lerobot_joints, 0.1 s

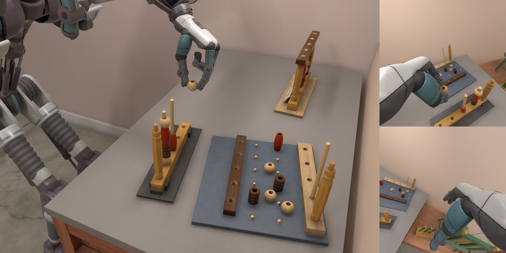R joints 130 64 -50 105 -98 107 -144, 644 -391 513, 0 0 -100, 100 0 0, 119, tips 21 -14 152, 30 130 154, 6 130 155. L joints 132 48 -93 128 61 -68 99, 659 18 232, 3 -38 -92, -100 -7 0, 11, tips 21 -36 153, 23 -79 155, 9 -55 79. Torso joints 379. Base. Camera 1012 -674 627, -38 73 -57, 89 46 0
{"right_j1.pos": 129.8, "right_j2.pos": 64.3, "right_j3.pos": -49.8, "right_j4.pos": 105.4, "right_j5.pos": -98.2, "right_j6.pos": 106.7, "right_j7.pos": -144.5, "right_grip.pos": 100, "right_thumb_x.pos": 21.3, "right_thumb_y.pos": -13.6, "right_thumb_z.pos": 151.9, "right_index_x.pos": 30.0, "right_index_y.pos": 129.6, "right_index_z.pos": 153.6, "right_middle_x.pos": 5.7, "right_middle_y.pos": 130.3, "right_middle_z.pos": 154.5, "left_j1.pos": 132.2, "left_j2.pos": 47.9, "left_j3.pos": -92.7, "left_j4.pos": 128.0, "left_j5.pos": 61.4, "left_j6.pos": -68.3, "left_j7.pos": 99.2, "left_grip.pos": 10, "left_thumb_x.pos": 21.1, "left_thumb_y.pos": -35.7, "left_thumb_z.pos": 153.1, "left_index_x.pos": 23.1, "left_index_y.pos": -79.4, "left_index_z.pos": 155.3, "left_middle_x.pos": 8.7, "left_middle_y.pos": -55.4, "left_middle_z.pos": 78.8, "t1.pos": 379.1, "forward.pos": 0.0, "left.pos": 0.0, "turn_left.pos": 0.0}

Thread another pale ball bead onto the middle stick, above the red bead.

{"right_j1.pos": 130.5, "right_j2.pos": 63.9, "right_j3.pos": -49.7, "right_j4.pos": 105.0, "right_j5.pos": -98.2, "right_j6.pos": 107.2, "right_j7.pos": -144.6, "right_grip.pos": 100, "right_thumb_x.pos": 21.2, "right_thumb_y.pos": -13.5, "right_thumb_z.pos": 151.9, "right_index_x.pos": 30.0, "right_index_y.pos": 129.5, "right_index_z.pos": 153.6, "right_middle_x.pos": 5.7, "right_middle_y.pos": 130.2, "right_middle_z.pos": 154.5, "left_j1.pos": 135.4, "left_j2.pos": 44.3, "left_j3.pos": -92.2, "left_j4.pos": 131.3, "left_j5.pos": 61.8, "left_j6.pos": -76.5, "left_j7.pos": 110.3, "left_grip.pos": 0, "left_thumb_x.pos": 21.5, "left_thumb_y.pos": -45.2, "left_thumb_z.pos": 151.1, "left_index_x.pos": 24.3, "left_index_y.pos": -70.0, "left_index_z.pos": 153.1, "left_middle_x.pos": 8.7, "left_middle_y.pos": -55.4, "left_middle_z.pos": 78.7, "t1.pos": 373.7, "forward.pos": 0.0, "left.pos": 0.0, "turn_left.pos": 0.0}
